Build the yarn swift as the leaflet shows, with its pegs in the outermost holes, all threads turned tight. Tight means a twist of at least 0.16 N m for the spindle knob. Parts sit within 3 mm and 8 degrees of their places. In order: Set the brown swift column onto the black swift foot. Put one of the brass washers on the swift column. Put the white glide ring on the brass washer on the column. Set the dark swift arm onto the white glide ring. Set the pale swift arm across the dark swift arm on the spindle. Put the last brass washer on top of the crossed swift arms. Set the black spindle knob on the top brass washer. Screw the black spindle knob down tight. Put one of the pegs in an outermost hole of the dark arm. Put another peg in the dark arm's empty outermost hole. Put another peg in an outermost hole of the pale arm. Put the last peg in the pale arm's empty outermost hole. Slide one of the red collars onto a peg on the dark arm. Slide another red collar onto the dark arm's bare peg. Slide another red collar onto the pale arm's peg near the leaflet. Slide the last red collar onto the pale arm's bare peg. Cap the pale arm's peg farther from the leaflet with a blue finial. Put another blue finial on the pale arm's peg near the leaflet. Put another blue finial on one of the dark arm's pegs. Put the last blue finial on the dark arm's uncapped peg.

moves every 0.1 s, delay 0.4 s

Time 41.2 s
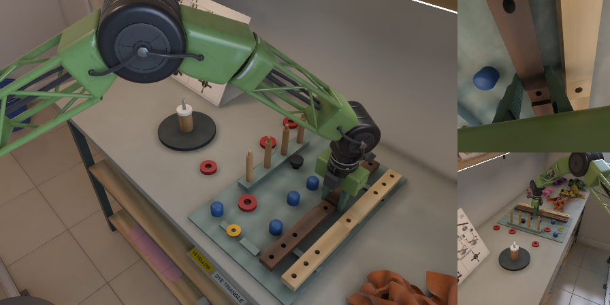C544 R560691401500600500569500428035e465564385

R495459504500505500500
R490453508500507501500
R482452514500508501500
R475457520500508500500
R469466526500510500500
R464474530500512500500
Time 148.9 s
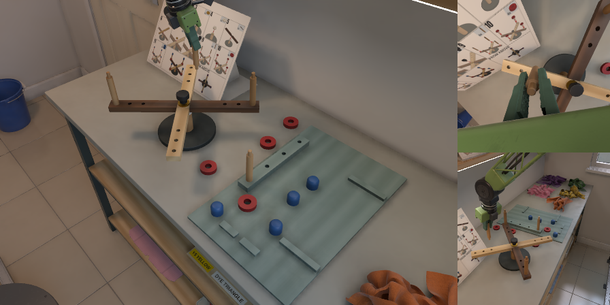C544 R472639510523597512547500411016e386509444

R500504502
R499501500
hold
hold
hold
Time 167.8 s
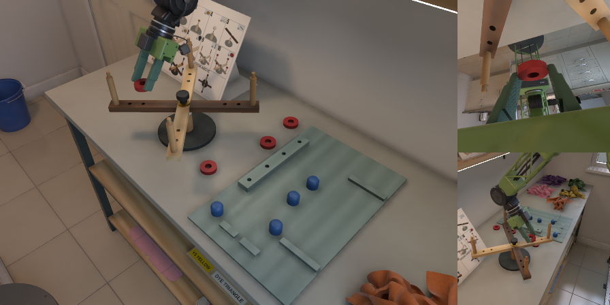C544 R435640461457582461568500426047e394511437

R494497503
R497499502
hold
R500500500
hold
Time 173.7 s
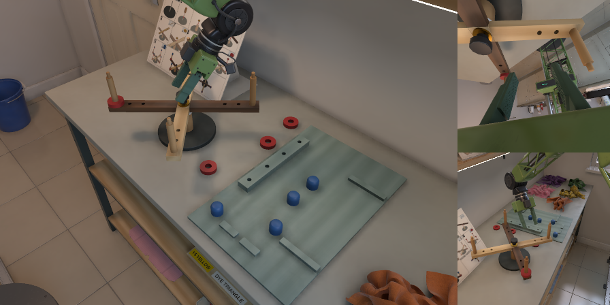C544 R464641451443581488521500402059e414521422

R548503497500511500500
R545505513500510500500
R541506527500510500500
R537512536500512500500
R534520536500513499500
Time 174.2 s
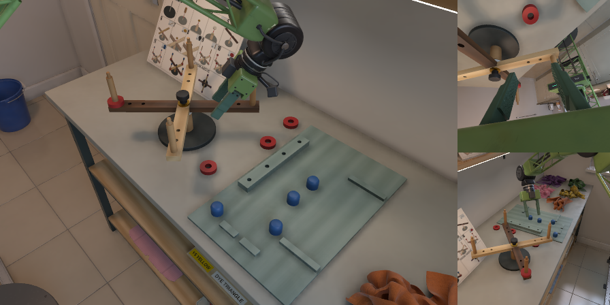C544 R489643438442582503496501400059e430533410

R529529532500514499500
R524538528500514500500
R518547521500513500500
R512550516500512499500
R507549510500511499500
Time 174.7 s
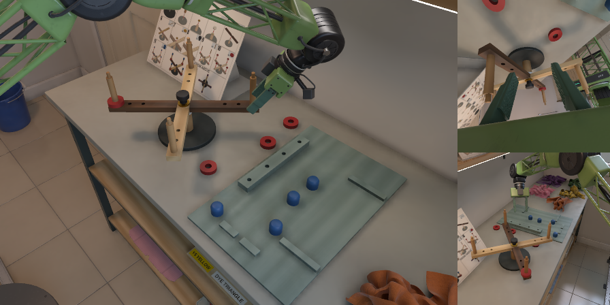C544 R514650453445582516472500404059e446558415

R504547506500510500500
R501531502501507500500
R500515501
R500504501500501499500
hold
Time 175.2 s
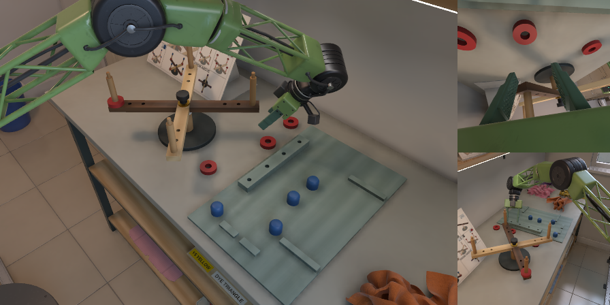C544 R521673462449582527452499412059e453572417

hold
hold
R500510500
R500520499
R500523500
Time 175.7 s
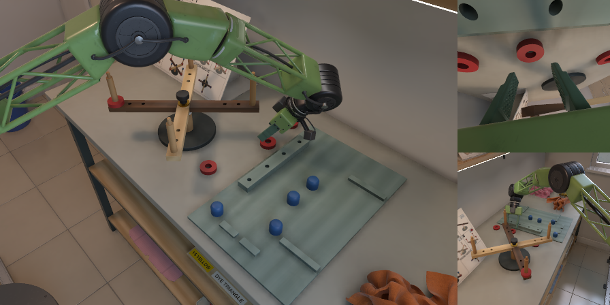C544 R522682462451582531446500416059e455575416

R500518500
R500511500
R500505500
hold
R500501500500500500483
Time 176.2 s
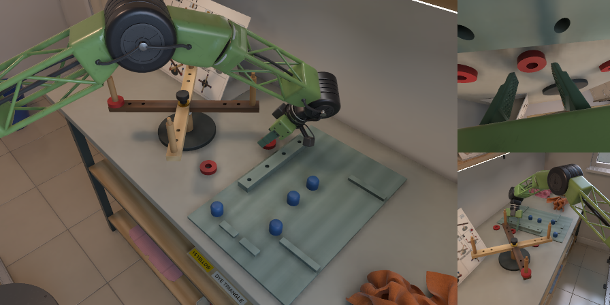C544 R522689462451582531446500416059e456579417

hold
hold
hold
hold
R500500500500500500493
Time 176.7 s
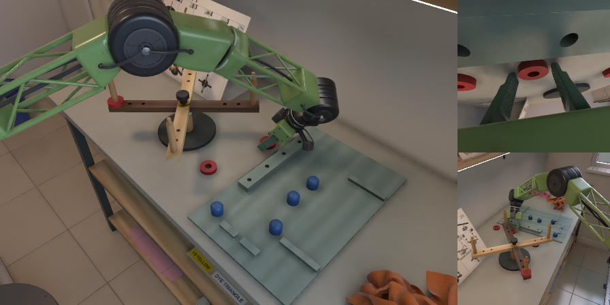C544 R522692462451582531446500416056e457581417

R500500500500500500504
hold
hold
hold
hold
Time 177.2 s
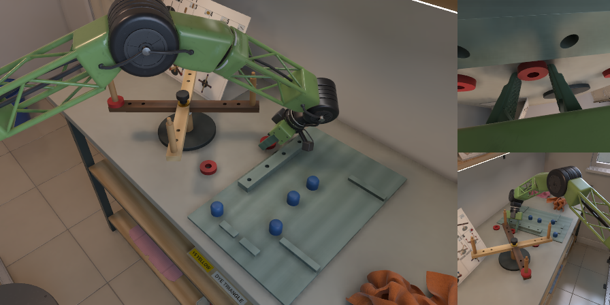C544 R522692462451582531446500416047e457581417

R499489499500501500500
R497477498500502500500
R490466492500506499500
R483462486500509500500
R477457482500511500500
R477458484500512500500
R483454490500513500500
R492450497500513501500
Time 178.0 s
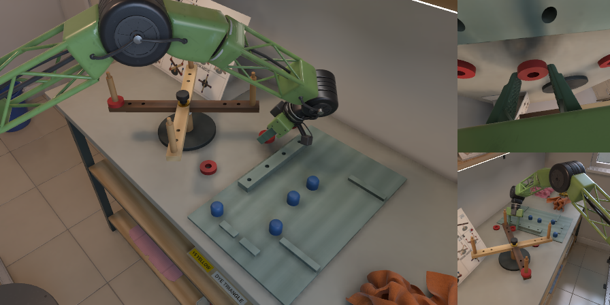C544 R520684461453582533442500418047e453572415

R502449508500513501500
R511452516500513500500
R518458522500512500500
R521464523500511500500
R518474519500508500500
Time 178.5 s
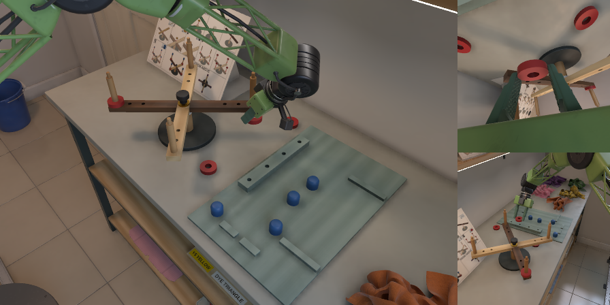C544 R510658455463582543425500434047e439544406

R512483513500505500500
R507492507
R503497503
hold
hold
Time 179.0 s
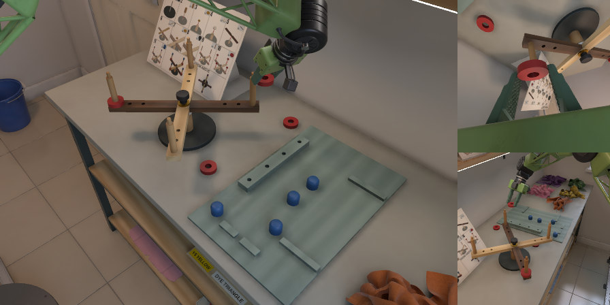C544 R519636465472582550413500451047e434537408

R500500500
hold
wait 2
R493501508
R486502516
R481503520
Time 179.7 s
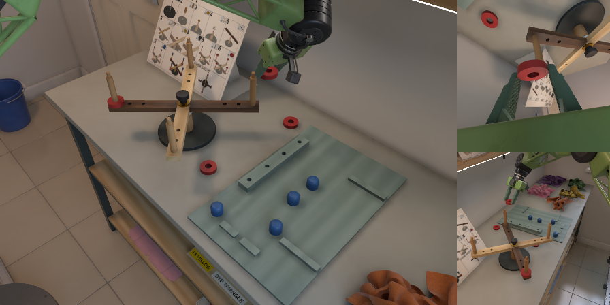C544 R521634467473582550412500453047e434538408

R481505520
R486508515
R493510508
R498512502
R500513501
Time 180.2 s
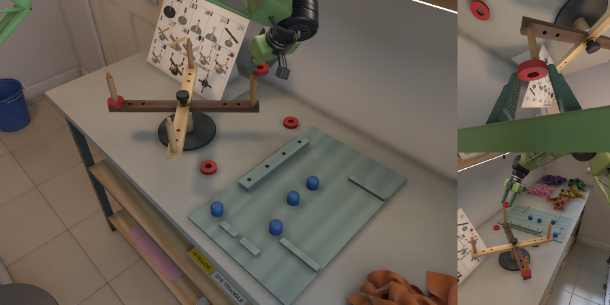C544 R513635475473582550412500453047e430534413

R500514500
R500512500
R500508500
R500504500
hold
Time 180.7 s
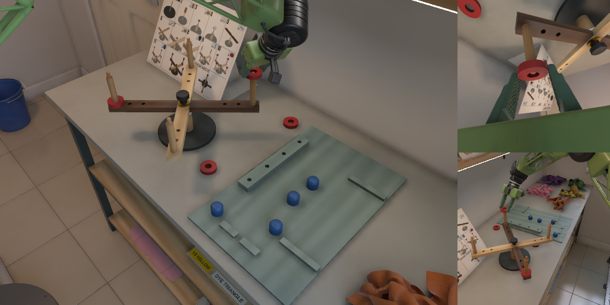C544 R511642477473582550412500453047e431536415

R500500500
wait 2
R500510500
R500520500
R500526500
R500525500
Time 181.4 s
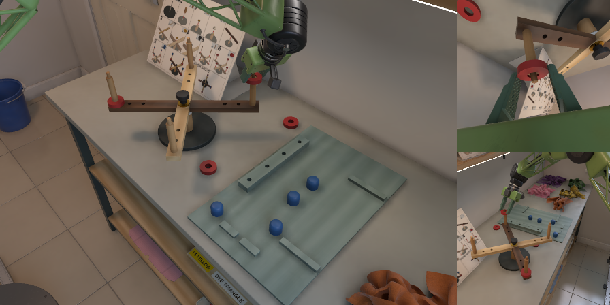C544 R511645477473582550412500453047e432537415

R500526500
R500526500
R500520500
R500514500
R500508500
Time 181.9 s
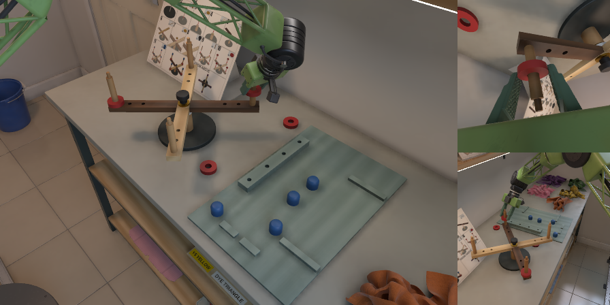C544 R511656477473582550412500453047e435542416

R500503500500500500512
R500501500
hold
hold
hold
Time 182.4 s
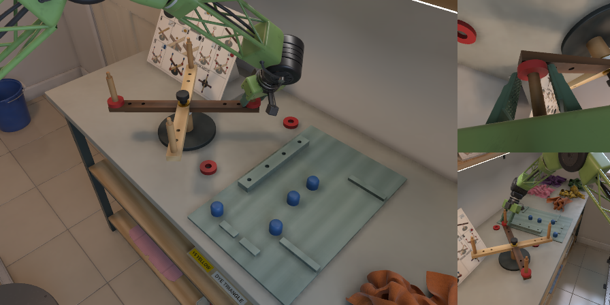C544 R511665477473582550412500453047e438546417

hold
R503491494
R506481488
R508474484
R510474483500501500500
R515481485500502500500
R521492489500504500500
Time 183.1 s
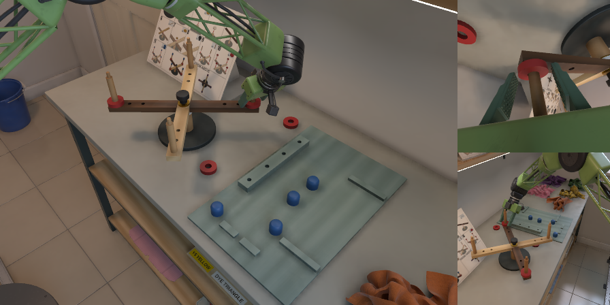C544 R512662475473582550412500453059e437545415

R530511495500506500500
R537524501501507500500
R538532510501507500500
R533533519500507500500
R527532528500508499500
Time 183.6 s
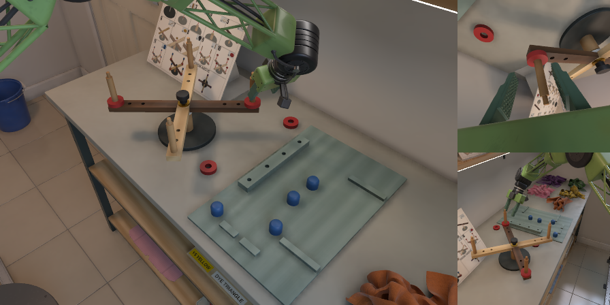C544 R521653468476582551410500457059e440546410

R522533534500508499500
R515532533500507499500
R510531528501506500500
R505522517501504500500
R502513506500502499500
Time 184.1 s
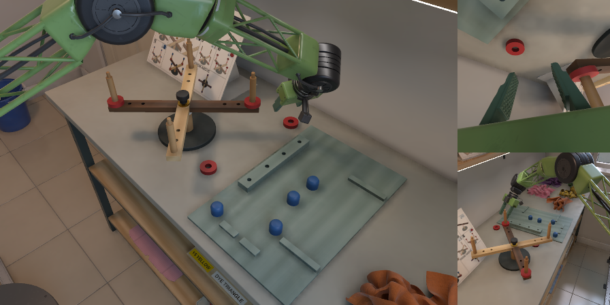C544 R538668475482582554405500469059e450564414

R500504500500501499500
hold
hold
hold
R500509501
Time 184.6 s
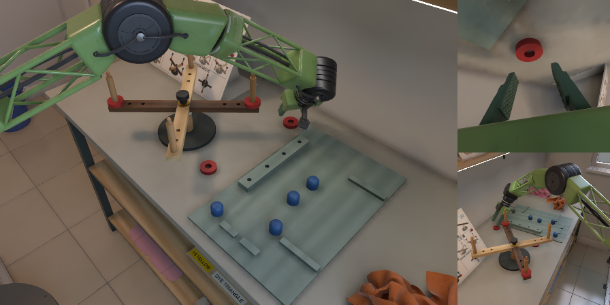C544 R543682487487582556403500477059e454576421

R501519501
R501522501
R500518500
R500511500
R500506500
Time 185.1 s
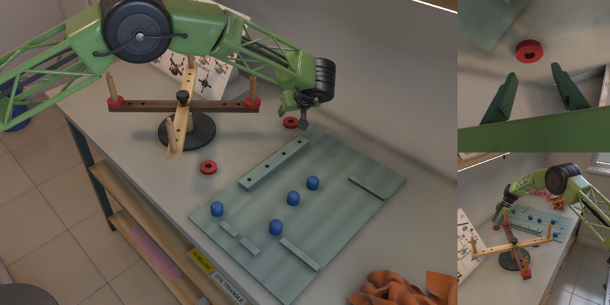C544 R543684487487582556403500478059e454577421

hold
R500501500500500500483
hold
hold
hold
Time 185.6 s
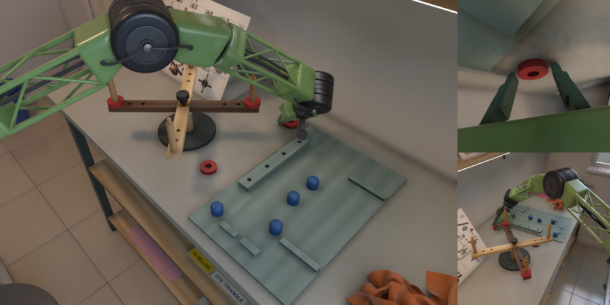C544 R543692487487582556403500478059e456582422

hold
hold
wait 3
R500500500500500500494
hold
hold
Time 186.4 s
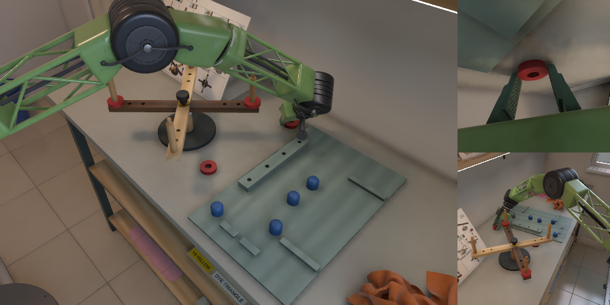C544 R543692487487582556402500478046e456582422

R500489500
R499476500
R497461500500498500500
R495452502500497500500
R490448504500496500500
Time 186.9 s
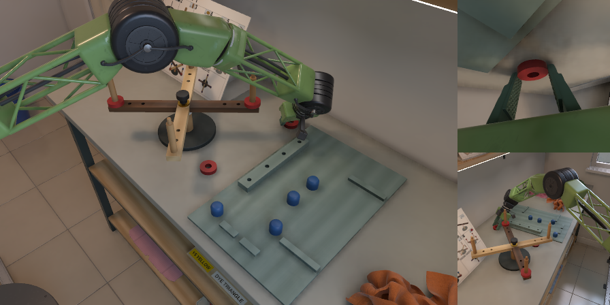C544 R543692487487582556402500478046e456582422

R485449506500496500500
R478454508500496500500
R472457511500496500500
R465463514500496501500
R460471516500495501500
